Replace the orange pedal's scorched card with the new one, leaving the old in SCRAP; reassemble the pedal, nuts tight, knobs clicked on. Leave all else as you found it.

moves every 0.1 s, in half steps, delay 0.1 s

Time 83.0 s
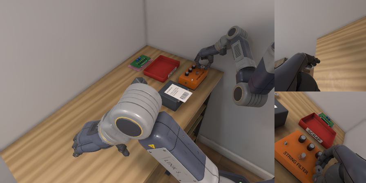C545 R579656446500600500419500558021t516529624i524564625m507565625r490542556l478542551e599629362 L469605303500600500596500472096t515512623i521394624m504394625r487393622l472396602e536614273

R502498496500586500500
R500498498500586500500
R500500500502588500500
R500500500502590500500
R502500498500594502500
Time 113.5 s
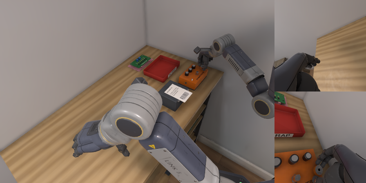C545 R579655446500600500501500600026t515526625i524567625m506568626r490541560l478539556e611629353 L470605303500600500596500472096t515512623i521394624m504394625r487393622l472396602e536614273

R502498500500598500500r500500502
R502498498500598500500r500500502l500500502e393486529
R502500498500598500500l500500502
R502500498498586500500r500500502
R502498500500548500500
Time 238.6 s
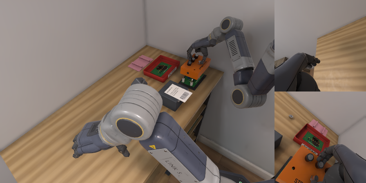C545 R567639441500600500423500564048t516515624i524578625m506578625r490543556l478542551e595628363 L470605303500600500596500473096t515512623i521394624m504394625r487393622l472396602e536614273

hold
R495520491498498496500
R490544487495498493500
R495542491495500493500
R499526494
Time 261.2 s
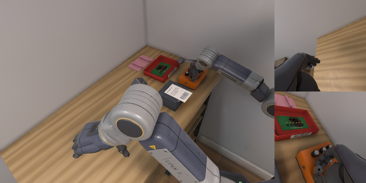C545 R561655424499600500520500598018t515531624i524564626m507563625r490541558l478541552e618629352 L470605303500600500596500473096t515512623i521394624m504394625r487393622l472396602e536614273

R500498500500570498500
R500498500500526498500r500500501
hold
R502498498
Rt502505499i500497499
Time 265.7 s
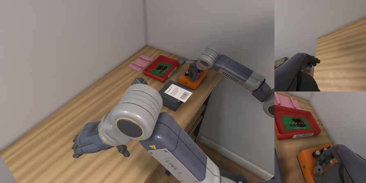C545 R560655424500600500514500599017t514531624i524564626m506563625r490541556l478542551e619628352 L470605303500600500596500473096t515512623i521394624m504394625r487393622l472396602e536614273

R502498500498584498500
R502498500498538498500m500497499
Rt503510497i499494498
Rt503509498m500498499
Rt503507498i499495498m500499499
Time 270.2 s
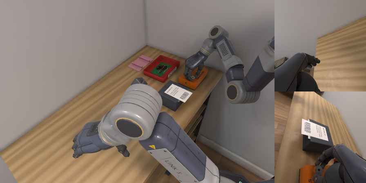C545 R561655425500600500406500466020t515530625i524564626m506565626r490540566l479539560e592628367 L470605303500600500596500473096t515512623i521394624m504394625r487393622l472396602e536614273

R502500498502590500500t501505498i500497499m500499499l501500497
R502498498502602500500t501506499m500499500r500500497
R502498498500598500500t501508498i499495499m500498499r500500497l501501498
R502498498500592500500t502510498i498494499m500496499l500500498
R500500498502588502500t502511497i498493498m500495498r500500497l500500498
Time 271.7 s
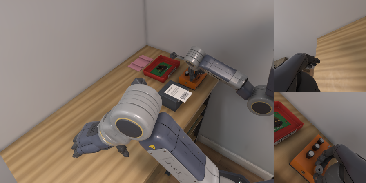C545 R560656424500600500555500584016t515532623i524563625m506564624r490542556l478542551e606630358 L469605303500600500596500473096t515512623i521394624m504394625r487393622l472396602e536614273

hold
hold
hold
R502498500500494502500t501510497i499494498m500496498
R502498500500482502500t500503500i500498500m500499500
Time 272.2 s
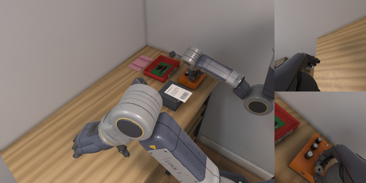C545 R560656424501600500558500581016t516532624i524563625m506563624r490543556l478542551e605630358 L470605303500600500596500473096t515512623i521394624m504394625r487393622l472396602e536614273

R504498500498446500500t500499500i500501500m500501500
R504498498498410500500t500498500i500503500m500503500
R504500498500394502500
R502500498500394502500
R502498500500400502500m500499500
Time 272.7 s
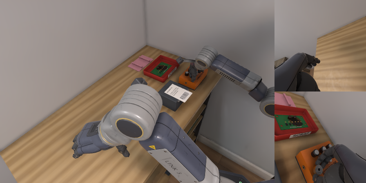C545 R561656424500600499502501600022t516529624i524566625m506566624r490543556l478542551e620629352 L470605303500600500596500473096t515512623i521394624m504394625r487393622l472396602e536614273

R502498500500408502500m500499500
R502498500502412502500
R502498500502412502500
R502500500500410500500
R502500500500408500500
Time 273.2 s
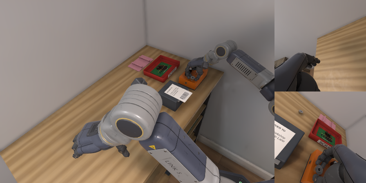C545 R561655424501600500424501565022t516529624i524567625m506566624r490543556l478542551e623628348 L470605303500600500596500473096t515512623i521394624m504394625r487393622l472396602e536614273

R500500500500404502500
R500498498500400502500
R500498498500394500500
R502496500500418500500
R502496502500462500500
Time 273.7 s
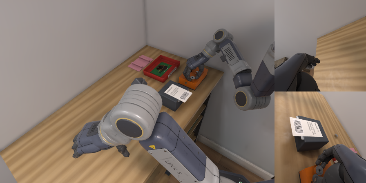C545 R561656424500600500402500479023t516529624i524567625m506566624r490543556l478542551e595629363 L470605303500600500596500473096t515512623i521394624m504394625r487393622l472396602e536614273

hold
hold
Rt499500500r500499501l500499501
Rt500499500m500501500r500499504l500500502
Rt499502501i500496500m500497501r500498510l501497508
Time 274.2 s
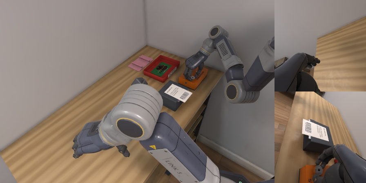C545 R561655425500600500407500463022t516529624i524567625m506566624r490542556l478542551e591627367 L470605303500600500596500473096t515512623i521394624m504394625r487393622l472396602e536614273

Rt500502500i500498500m500500501r500499508
R502498498500502500500t500509498i499496499m500497499r500500503l501499503
R502498498500508500500t500503499i500498499m500499499r500500501l500500502
R502498498500522500500t501508498i499495499m500496499r500500499l501500500
R502500496500558500500t501514496i499492498m500493498r500500497l500500498
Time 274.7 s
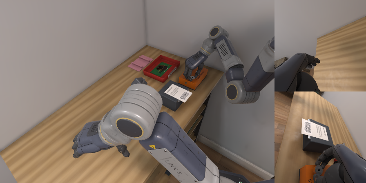C545 R561655425500600500406500466019t515531624i524564625m506564625r490541565l479539558e592628367 L470605303500600500596500473096t515512623i521394624m504394625r487393622l472396602e536614273

R502500496500592498500t502517495i499491498m500493498l501500497
R504500498502602500500r500500497
R504500498502598500500r500500497l501501498
R502500498500592500500t503514496l500500498
R500500498500588502500t503512497i498493498m500494498r500500497l500500498
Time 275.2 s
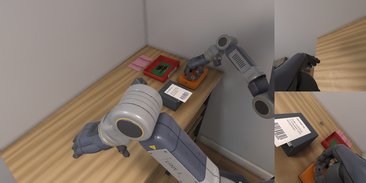C545 R561656425501600499409501540016t514532624i525563625m506563625r490540561l479540555e615629352 L470605303500600500596500473096t515512623i521394624m504394625r487393622l472396602e536614273

R500500498502586502500t503509497i498495498m500496498l500500498
R500500498502586500500t503508498i498496499m500497499r500501497l500501498
R500500498500588500500t502507498l500501498
R500500498500596500500t502509497i499494498
R500500498500604500500t502510497i499493498m500495498r499501499l500501499
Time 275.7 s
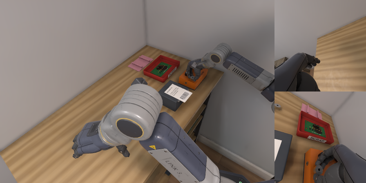C545 R561656424500600500467500594017t515532624i524564626m506563625r490541557l479540552e626627350 L470605303500600500596500473096t515512623i521394624m504394625r487393622l472396602e536614273

R500500500500610500500t502511497
R500500500500610498500t503514496i499492498m500494498r500502499
R502498500500578498500t503515496i499492498m500494498
R502498498498534500500
Rt503513496i498493498
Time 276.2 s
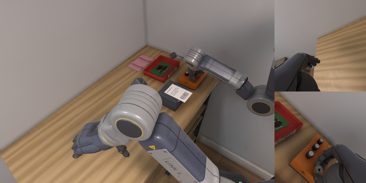C545 R560656424500600501555499584016t515532624i524563625m506563625r490543556l478541551e606630358 L469605303500600500596500473096t515512623i521394624m504394625r487393622l472396602e536614273

R502498500498502500500t503511497i498494498m500495498
Rt502505499i499497499m500498499
Rt502505499
R502500498500496500500t501502500i500498500m500499500
R502500498500488500500t500501500i500499500m500499500
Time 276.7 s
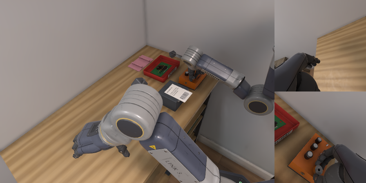C545 R560655424500600500558500581018t515531624i524564625m506563625r490543556l478541551e605630358 L470605303500600500596500473096t515512623i521394624m504394625r487393622l472396602e536614273

R502500500500458500500t500499500i500501500m500502500
R502500500498418500500t500498500i500503500m500503500
R502500498498396500500t500497500i500504500m500503500
R504498498500390502500i500502500m500502500
R504498498500396502500m500501500r500499501l500499501
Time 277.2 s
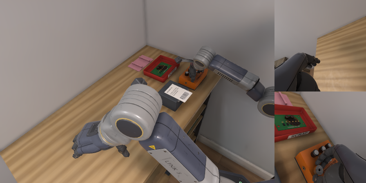C545 R560656424501600499508501600023t515528625i524567626m506566625r490543556l478541551e618629353 L470605303500600500596500473096t515512623i521394624m504394625r487393622l472396602e536614273

R504498500500406502500r500499502l501498503e534488484
R502500502500412502500t500499500r500498506l501498505
R502500502502414502500
R502500500500414502500r500499504l500500503
R502500500500410500500
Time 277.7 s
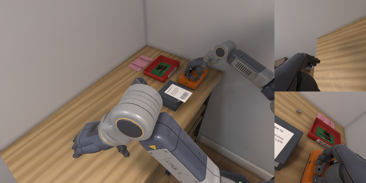C545 R561656424501600499427501568025t515527625i524567626m506566625r490541561l479539556e625627349 L470605303500600500596500473096t515512623i521394624m504394625r487393622l472396602e536614273

R500498500500406500500r500500502l500500501
R500498498500402502500r500500502l500500502
R500498498500396502500
R502498500500408500500r500500502l500500502
R504496502500448500500
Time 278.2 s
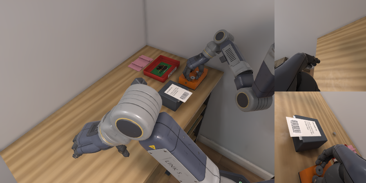C545 R561656425500600500400500496026t515526625i524567626m506567625r491541564l478539558e595628361 L469605303500600500596500473096t515512623i521394624m504394625r487393622l472396602e536614273

hold
hold
R502498496500500498500
hold
hold
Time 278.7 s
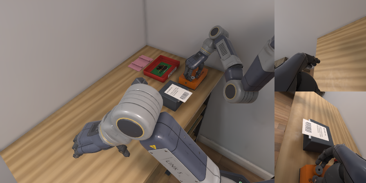C545 R561655425500600500407500463026t515526625i524567626m506567625r491541566l478539560e590627367 L470605303500600500596500473096t515512623i521394624m504394625r487393622l472396602e536614273

Rt500502500i499497500m500498500
R502500500500502500500t500506498i499496499m500498499
R502498498500508500500t500504500i500496500m500497500
R502498498500520500500t500504499i500498499
R502500498500554500500t501508498i499496499m500497499r500500498l501500498
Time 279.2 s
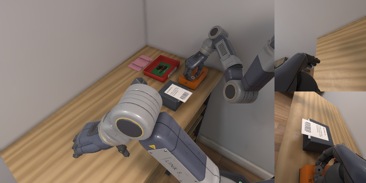C545 R561656425500600500406500466020t515530624i524564625m506565625r491541566l478539560e590627367 L470605303500600500596500473096t515512623i521394624m504394625r487393622l472396602e536614273

R504502496502588500500t501509498r499500497
R504498496502598500500t502507498l501500497
R502498498500596500500t503508498i500495499m500498499r500500497
R502500498500592502500t503508497i499493498m500496498r500500497l501500497e609488465
R500498498502588502500t503510497i499492498m500495498
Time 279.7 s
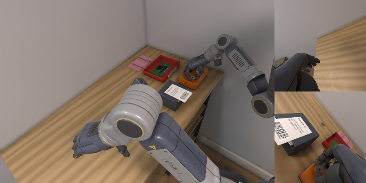C545 R561656425501600499407502538018t514532624i524565625m506564625r490541562l479539557e615629352 L470605303500600500596500473096t515512623i521394624m504394625r487393622l472396602e536614273

R500498498502586500500t503512496i498491497m500494498r500500497l500500498
R500498498500586500500t502513496l500500498
R500498498500588500500t502514496i498490497m500494498r500501497l500501498
R500498498502594500500t503514496l500501498
R500498500502602500500
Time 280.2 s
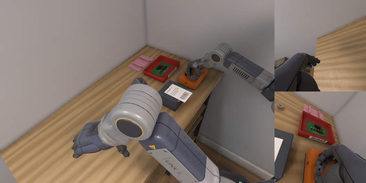C545 R561656424501600499464501593017t515532623i524564625m506563624r490541558l479540553e626627350 L470605303500600500596500473096t515512623i521394624m504394625r487393622l472396602e536614273

R500498500500608500500
R500498500500612500500r500501499l500501499
R500498500500588500500
R502498498500542498500
hold
